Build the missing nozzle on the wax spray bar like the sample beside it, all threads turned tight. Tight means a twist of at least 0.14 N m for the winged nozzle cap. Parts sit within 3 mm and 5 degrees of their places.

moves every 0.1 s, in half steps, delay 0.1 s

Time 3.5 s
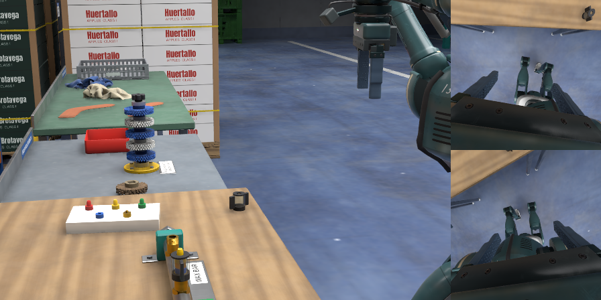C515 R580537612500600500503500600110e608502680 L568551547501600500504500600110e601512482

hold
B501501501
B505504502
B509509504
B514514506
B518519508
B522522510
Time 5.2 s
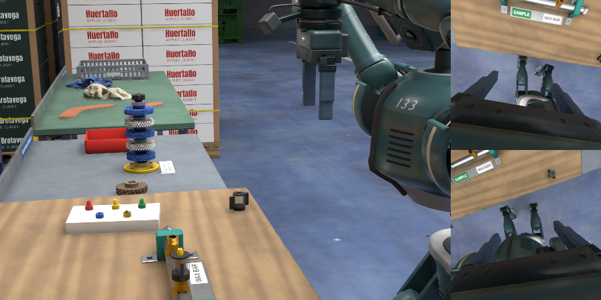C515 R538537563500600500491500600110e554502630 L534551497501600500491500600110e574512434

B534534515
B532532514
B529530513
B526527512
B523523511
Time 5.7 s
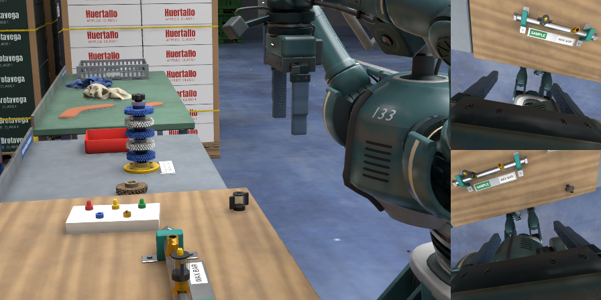C515 R521537540500600500485500599110e535502609 L521551473501600501486500599110e564512413

B519519509
B515515506
B510510504
B506506503
hold
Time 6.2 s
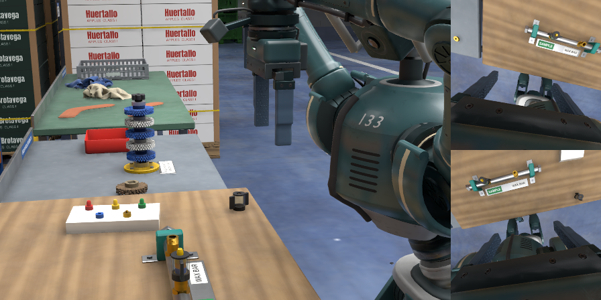C515 R514537528500600500483500598110e527502599 L515551461501600501483499599110e561512404

hold
hold
hold
hold
R487508507500500500460
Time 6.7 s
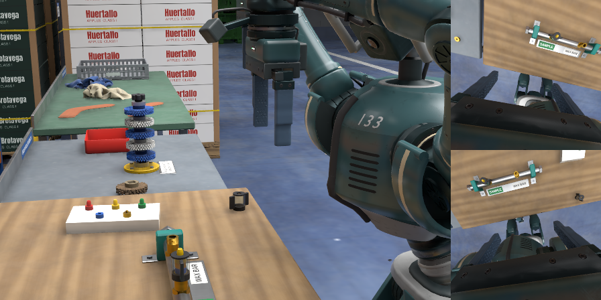C515 R514537528500600500482500598110e526502599 L515551461501600500483500599110e561512404

R476518517500502500460
R457532528500502500460
R441542537500502500460
R431550544500504500460e480534535
R427554546500504500460e483534534
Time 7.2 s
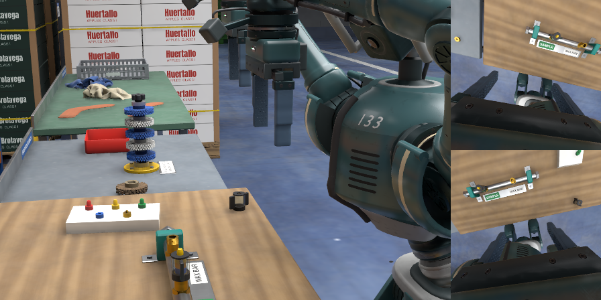C515 R503545534500600500484500599075e522509606 L515551461501600500483500599110e561512404

R427554548502504501463
R427554548502504501500
R427554548500504500500
R427554548500506500500
R427554548502506501500e487532518
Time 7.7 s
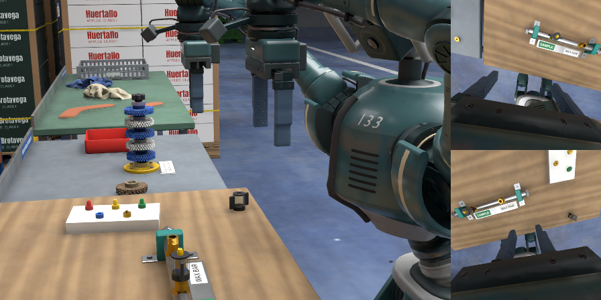C515 R483560547501600500488500599034e516520613 L515551461501600500483500599110e561512404

R427554548501506503500e488528514
R427552548499506502500e485530512
R427552548500504500500e483530507
R427554546502504501500e481528502
R429558547502506501500e479528501
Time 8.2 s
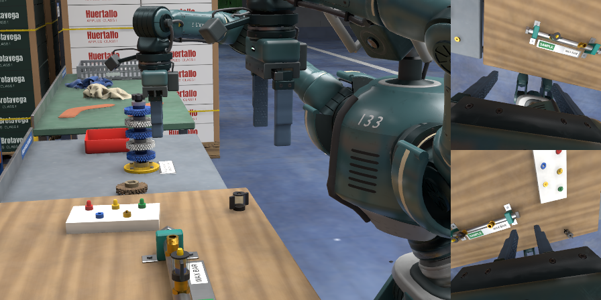C515 R463574560501600500493500600034e511528616 L515551461501600500483500599110e561512404

R430558545e479528498
R430560545499504502500e478528495
R433564545499506502500
R436566542502506501500
R440570539502506501500
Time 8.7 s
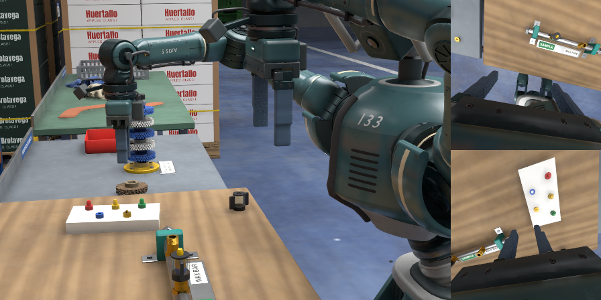C515 R443591573500600500498500600034e505537614 L515551461501600500483500599110e561512404

R444574535
R455576527499504502500e475552492
R468572520499504502500e480548495
R483554512502504501500e489528495
R494534504502504501500e495514497
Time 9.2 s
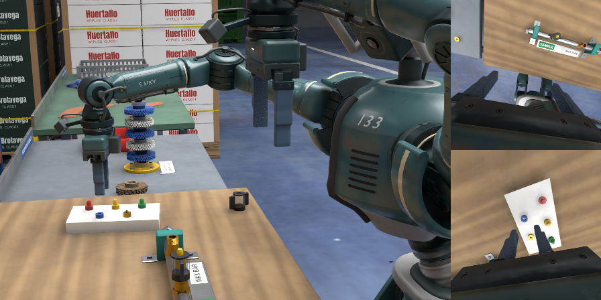C515 R431611581500600500502500600034e499548611 L515551461501600500483500599110e561512404

R498518499e498506499
R500510500
hold
hold
hold
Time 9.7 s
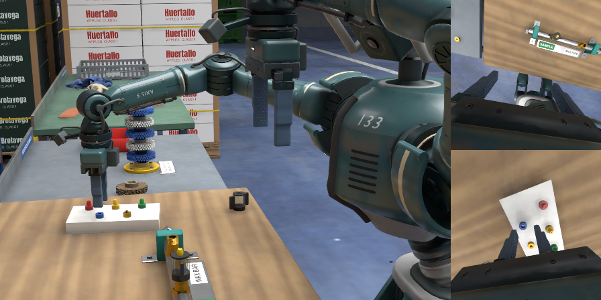C515 R431615581500600500504500600034e498549611 L515551461501600500483500599110e561512404

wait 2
R498512495
R496524489
R496530491
R497526496
R500518500
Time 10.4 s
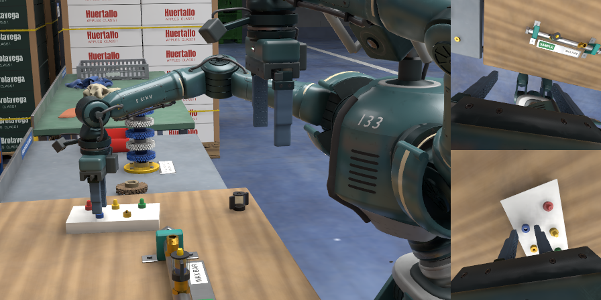C515 R430620579500600500504500600034e497551610 L515551461501600500483500599110e561512404

R500512500
hold
hold
R500498500500500500479
hold
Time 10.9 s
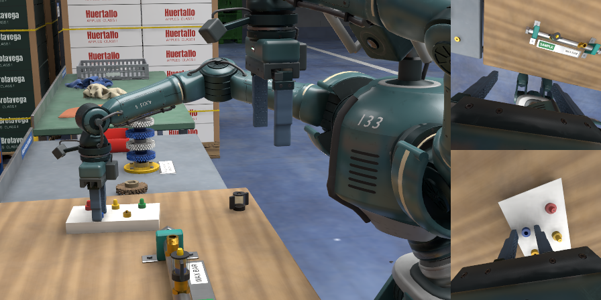C515 R430622579500600500504500600034e497552610 L515551461501600500483500599110e561512404

hold
hold
hold
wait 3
R500486500
R501466498
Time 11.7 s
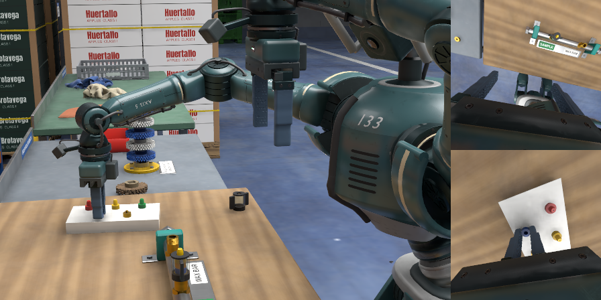C515 R430621579500600500504500600017e497551610 L515551461501600500483500599110e561512404

R503444495
R508430488
R523426467498498499500
R539434446500496500500e513460500
R549452430500494500500e511462496
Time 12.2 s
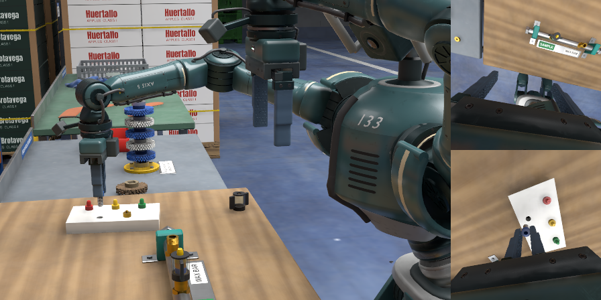C515 R434605574500600500503500600017e500543610 L515551461501600500483500599110e561512404

R555466422500494500500
R558480420498494499500
R559486418498492499500
R560490416500492500500
R560492416500492500500e493478470
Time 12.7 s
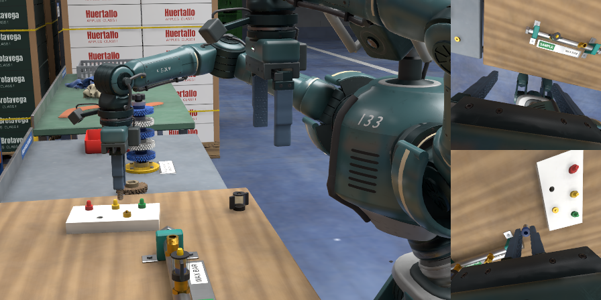C515 R450597553499600500496500600017e500537607 L515551461501600500483500599110e561512404

R560494416498492499500e491476464
R560494416499492497500
R560496416498492499500
R559502418500492500500
R554506424500492500500
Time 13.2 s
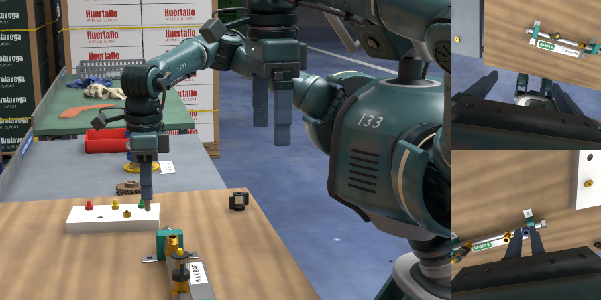C515 R466596530500600500489500599017e497532596 L515551461501600500483500599110e561512404

R547512434498494499500e490488453
R531516457498496499500
R516516477500496500500
R507514490500496500500
R501508498
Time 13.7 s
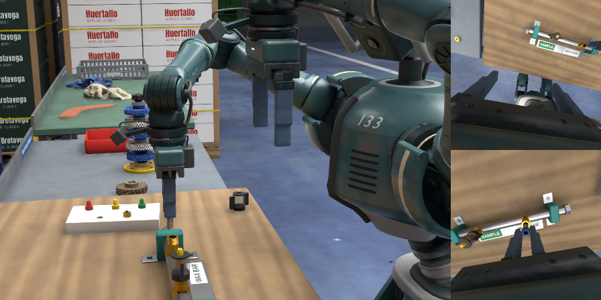C515 R475600517500600501484499599017e495531588 L515551461501600500483500599110e561512404

R499504502
hold
hold
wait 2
R500502500
R501506503
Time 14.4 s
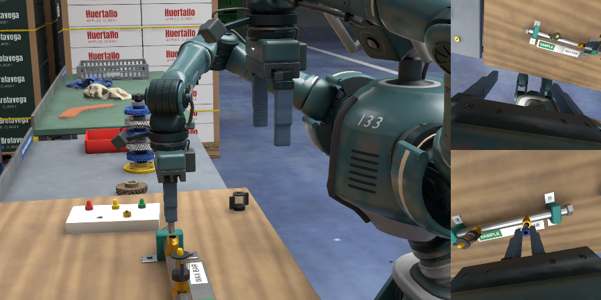C515 R475601517500600500483500599017e495531588 L515551461501600500483500599110e561512404

R503508504
R501510503
R502510501
R502510501
R500510500
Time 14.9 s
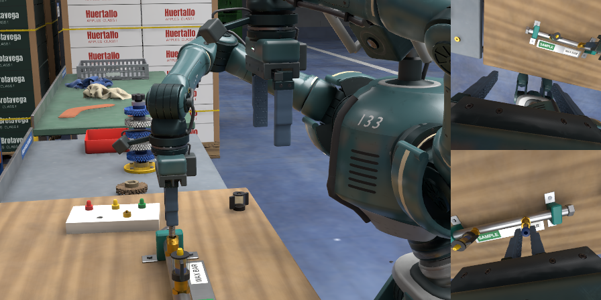C515 R476603518500600500483499599017e494532589 L515551461501600500483500599110e561512404

R500512500
R500512500
R500510500
R500510500
R500510500
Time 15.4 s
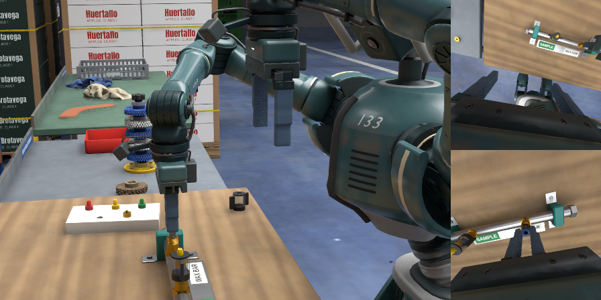C515 R476606518500600500483500599017e493533588 L515551461501600500483500599110e561512404

R500510500
R500510500
R500510500
R500508500
R500506500
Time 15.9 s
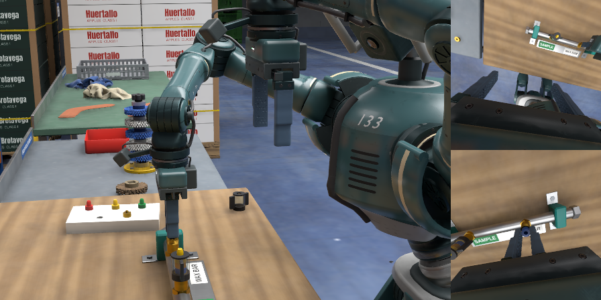C515 R476609518500600500484500599017e493535588 L515551461501600500483500599110e561512404

hold
hold
R500500500
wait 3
R500500500500500500517
hold
hold
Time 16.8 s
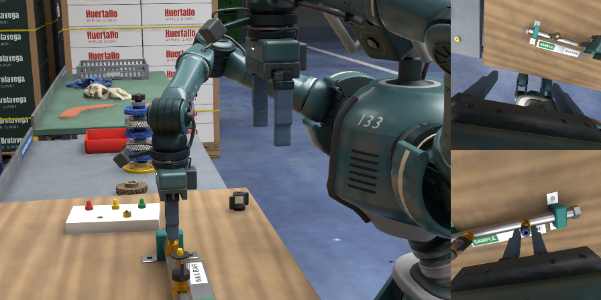C515 R476609518500600500483500599031e493535588 L515551461501600500483500599110e561512404

hold
hold
hold
R500486500
R497472505
R486462527
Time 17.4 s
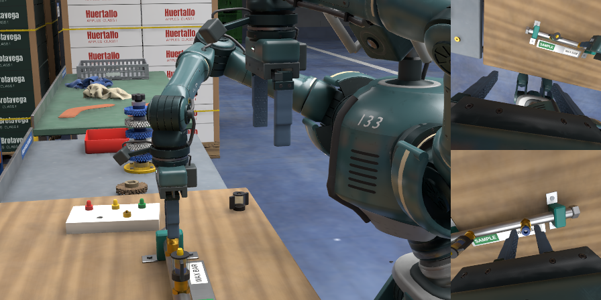C515 R476606518500600500483500599034e494534589 L515551461501600500483500599110e561512404

R475462554
R464472576
R459486587500502500500e524508564
R456498592e525512562
R458504593501502498500e525516557
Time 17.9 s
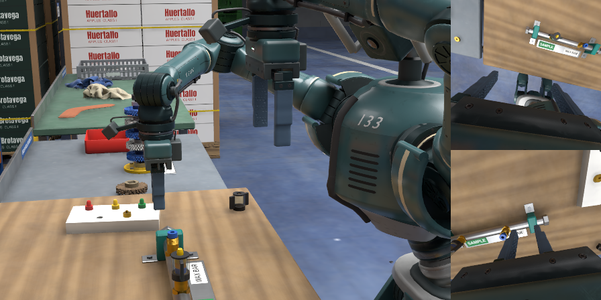C515 R466600538500600500484500599034e499535605 L515551461501600501483500599110e561512404

R458508593501502498500e523520552
R457510590500502500500e523520547
R457512590502502501500
R459516591502502501500
R459522589500502500500
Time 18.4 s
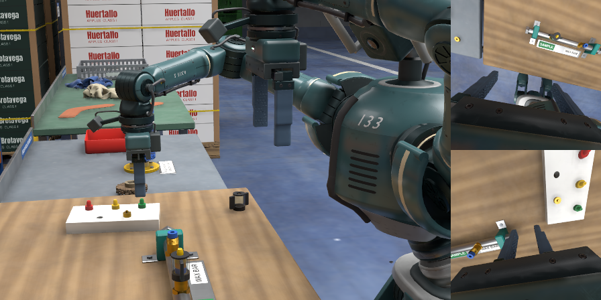C515 R454603563500600500486500599034e505541617 L515551461501600501483500599110e561512404

R459530585500504500500
R465540574
R474544556
R486538533e500510504
R494528513502502501500
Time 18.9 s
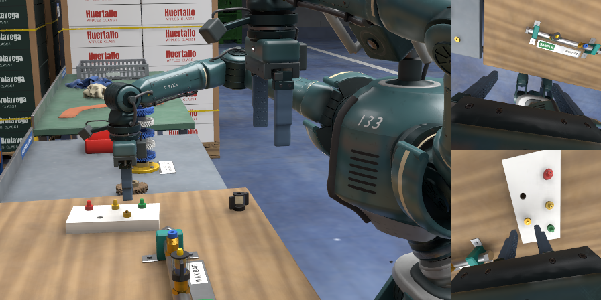C515 R446613580500600500488500599034e507547622 L515551461501600500483500599110e561512404

R496516503
R500510500
hold
hold
R500500500
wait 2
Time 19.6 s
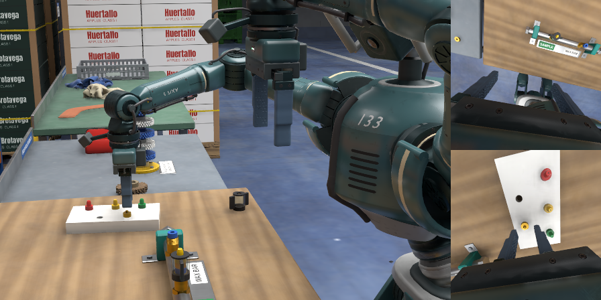C515 R446615581500600500489500599034e507548622 L515551461501600500483500599110e561512404

R499512497
R497524496
R497528496
R498524499
R500516500
